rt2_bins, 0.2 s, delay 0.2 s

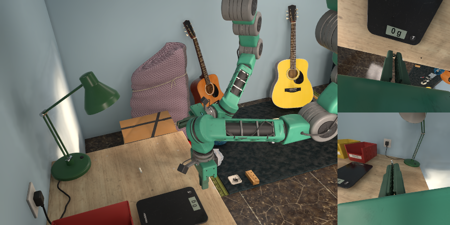R 357 -143 1054, 100 3 1, 2 -93 38, 3. L 390 116 961, 0 -2 -100, -15 -99 1, 8. Base. Camera 757 773 1721, -32 -79 -52, -90 43 -9

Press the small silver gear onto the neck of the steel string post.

0 128 128 128 128 128 128 254 124 104 154 122 129 141 254 128 128 128
